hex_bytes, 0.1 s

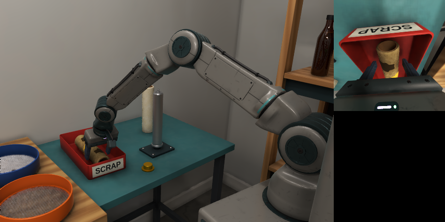R -242 555 1019, -24 92 32, -81 -1 -59, 73. Camera 603, 1 35 94, 100 -3 0

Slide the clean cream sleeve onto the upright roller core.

78C7A472583D85589F566
